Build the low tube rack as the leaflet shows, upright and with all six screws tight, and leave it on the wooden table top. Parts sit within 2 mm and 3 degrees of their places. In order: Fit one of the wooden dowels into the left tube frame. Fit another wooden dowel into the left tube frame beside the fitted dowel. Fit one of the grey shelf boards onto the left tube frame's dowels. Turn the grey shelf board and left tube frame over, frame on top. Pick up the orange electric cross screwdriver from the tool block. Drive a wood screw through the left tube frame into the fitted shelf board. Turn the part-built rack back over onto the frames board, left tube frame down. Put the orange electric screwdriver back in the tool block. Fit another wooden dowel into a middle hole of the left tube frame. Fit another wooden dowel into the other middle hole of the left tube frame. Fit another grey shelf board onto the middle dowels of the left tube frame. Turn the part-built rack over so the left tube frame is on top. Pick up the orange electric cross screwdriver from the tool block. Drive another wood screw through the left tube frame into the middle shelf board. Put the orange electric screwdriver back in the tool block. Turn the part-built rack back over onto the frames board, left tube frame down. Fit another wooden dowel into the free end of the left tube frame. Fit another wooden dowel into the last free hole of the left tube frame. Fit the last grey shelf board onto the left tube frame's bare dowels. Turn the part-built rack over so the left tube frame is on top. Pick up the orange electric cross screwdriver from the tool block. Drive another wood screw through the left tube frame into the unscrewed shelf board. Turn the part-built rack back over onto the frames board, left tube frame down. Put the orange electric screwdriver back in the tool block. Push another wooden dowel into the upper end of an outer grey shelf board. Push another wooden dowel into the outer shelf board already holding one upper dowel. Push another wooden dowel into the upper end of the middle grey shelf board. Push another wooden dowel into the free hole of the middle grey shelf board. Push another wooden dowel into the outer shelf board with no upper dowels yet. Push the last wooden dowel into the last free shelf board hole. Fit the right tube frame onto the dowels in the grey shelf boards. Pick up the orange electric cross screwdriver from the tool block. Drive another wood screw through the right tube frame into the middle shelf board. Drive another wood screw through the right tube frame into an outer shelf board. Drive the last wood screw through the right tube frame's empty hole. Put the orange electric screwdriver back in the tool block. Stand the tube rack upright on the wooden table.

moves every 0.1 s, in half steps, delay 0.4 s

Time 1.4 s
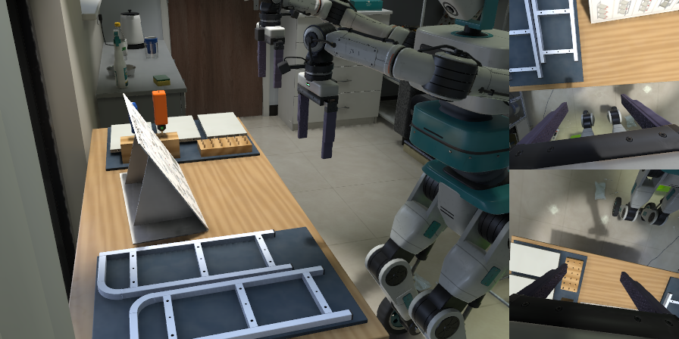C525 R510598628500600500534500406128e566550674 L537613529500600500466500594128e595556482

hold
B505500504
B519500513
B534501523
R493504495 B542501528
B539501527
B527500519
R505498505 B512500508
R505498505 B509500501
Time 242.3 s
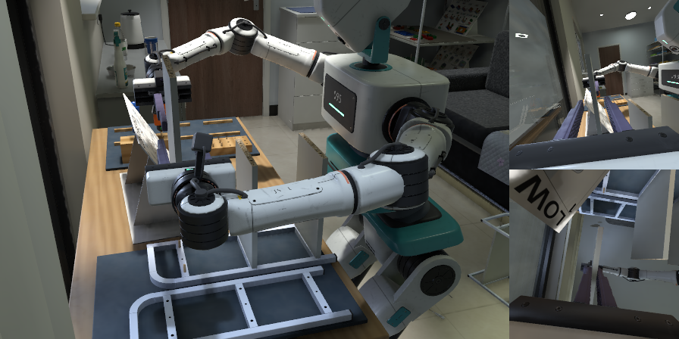C525 R456584486526523406596500527011e488559604 L467578448473500596596500527050e554576412

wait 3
L495500513
L491502529
L487502546
L485502560
L481500570
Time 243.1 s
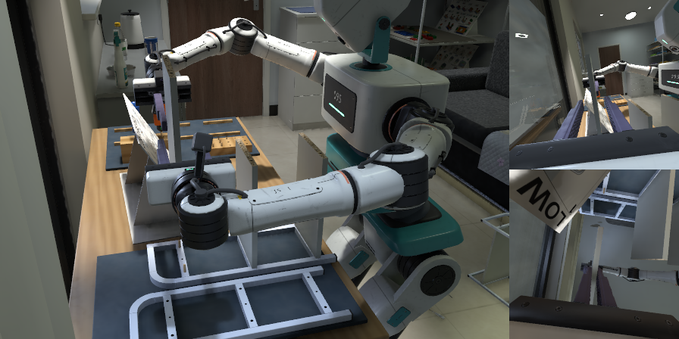C525 R456584486526523406596500527011e488559604 L466578449473500596596500527050e554576412

L480500572
L480500574
L480500572
L485500558
L488500541e488490508
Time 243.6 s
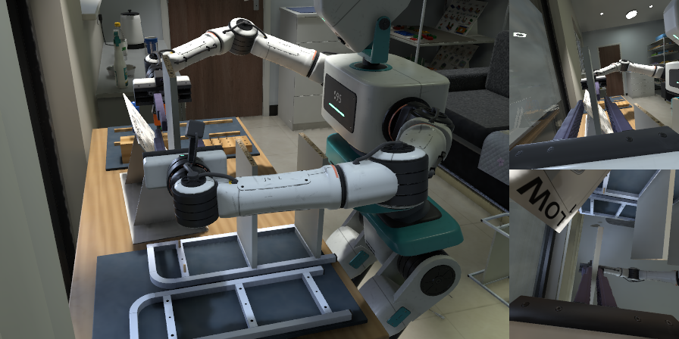C525 R456584486526523406596500527011e488559604 L462579464473500596596500527050e554576412

L494500519
L499498506
hold
hold
L500500500500500500460
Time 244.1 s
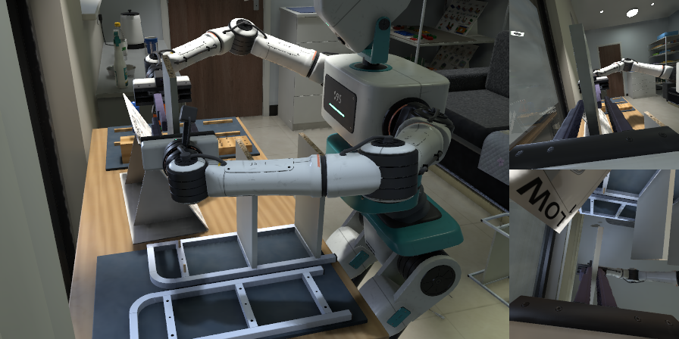C525 R456584486526523406596500527011e488559604 L458579480473500596596500527050e551575414

L500500500500500500460
L500500500500500500460
hold
L500500500500500500467
hold
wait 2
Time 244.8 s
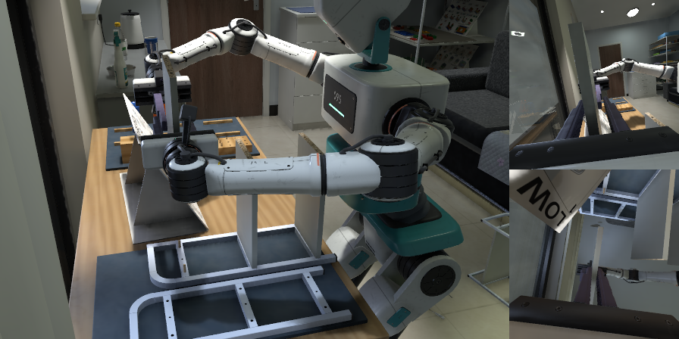C525 R456584486526523406596500527011e488559604 L457579480473500596596500527033e551574414

hold
hold
hold
hold
R502498500498500498540
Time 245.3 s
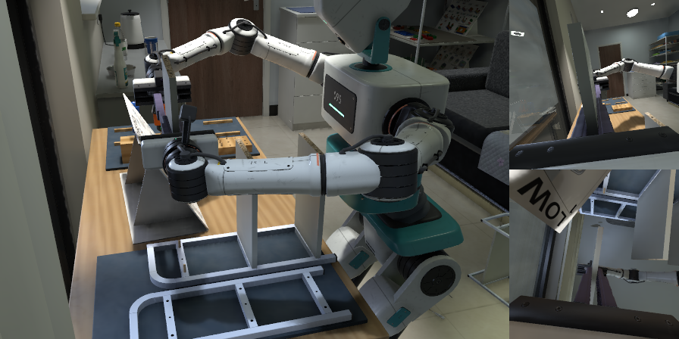C525 R456584486526523406596500527011e488559604 L458579480473500596596500527012e551574414

R502498500498500498540
R500498500498498500540 L500500500500500502500
R500498500498498500540
R500502500500500500540
R500502500500500500522
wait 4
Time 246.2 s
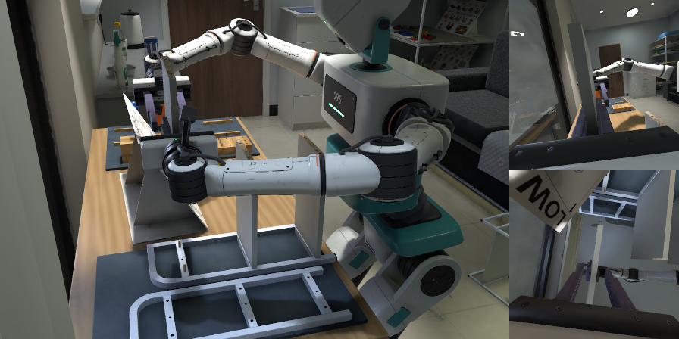C525 R456583486527522406596500527051e488559604 L457579480473500596596500527012e551574414

R499500506
R497498516
R494494529500500502500
R496492544497500506500
R502498553493502515500
R518506556490500531500e517498574
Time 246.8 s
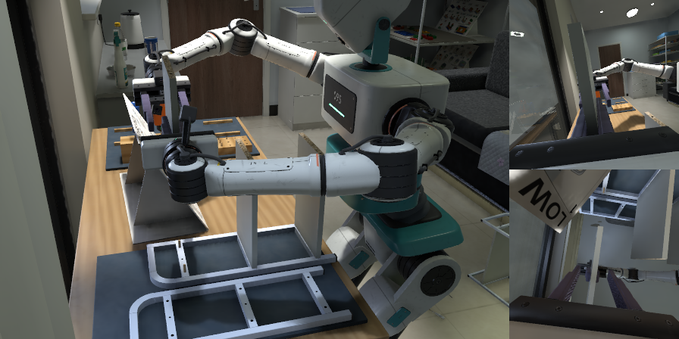C525 R456584487527522406596500527065e488559604 L458579480473500596596500527012e551574414

R533514553486498544500e521508583 L500504500
R544520547482498554500e522524588 L502514500
R547526541483496558500 L500530500
R548524537483496560500 L500548500
R547524533485494560500 L500564500
